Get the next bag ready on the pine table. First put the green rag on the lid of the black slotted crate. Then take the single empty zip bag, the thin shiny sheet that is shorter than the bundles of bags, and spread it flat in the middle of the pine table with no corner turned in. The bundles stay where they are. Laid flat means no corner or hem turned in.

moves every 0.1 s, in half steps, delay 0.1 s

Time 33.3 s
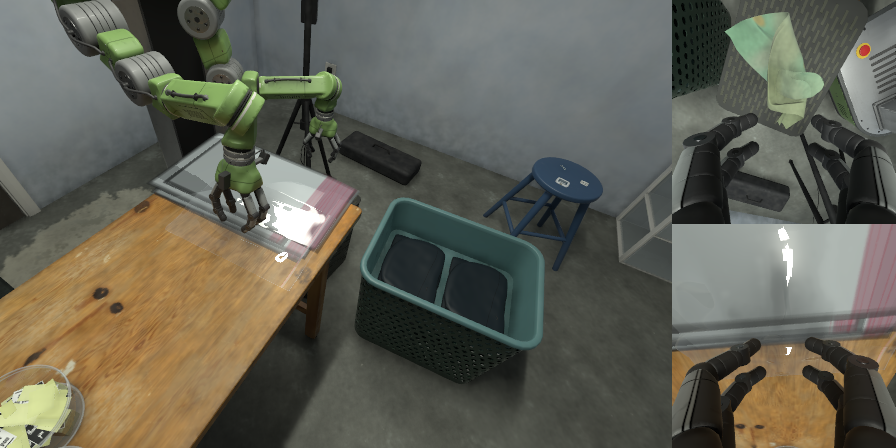C547 R456643380492598484588500452053t518465647i518534647m482532647r482467647e400595436 L502685505500600500403500523059t519538646i518463647m482462646r482538646e425622505

R464516467492500504500t500483500i500518500m500519500r500481500
R475526479495500503500t500482500i500519500m500519500r500481500
R485532489t500484500i500519500m500519500r500481500
R492534493t500485500i500518499m500518499r500482499
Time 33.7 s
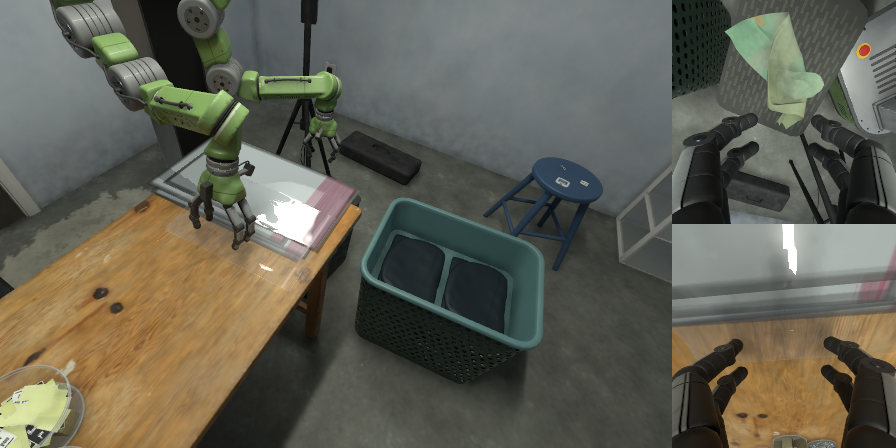C547 R448646373489597480588500452096t518444647i518556647m482556647r482444647e397598435 L502685505500600500403500523059t519538646i518463647m482462646r482538646e425622505

R497528497
R496518499t500492499
Ri500502500m500502500
hold
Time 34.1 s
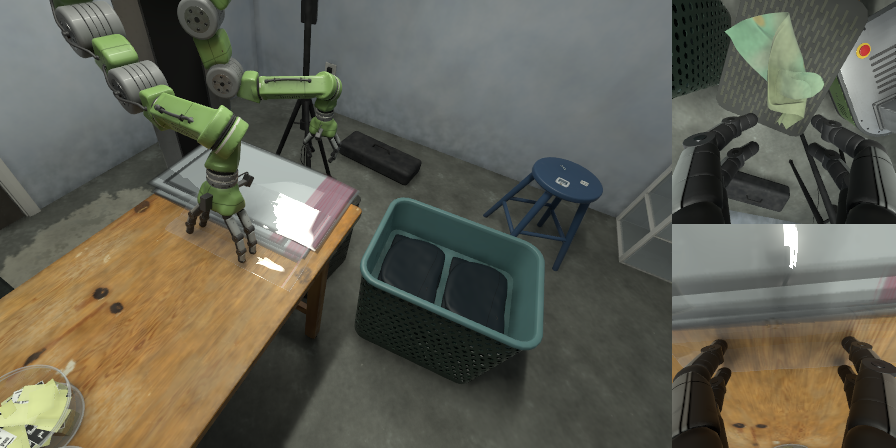C547 R448652372489597480588500452126t518427647i518573646m482574646r482426646e396599434 L502685505500600500403500523059t519538646i518463647m482462646r482538646e425622505

hold
hold
R490502486497500501500
R478502470495502503500
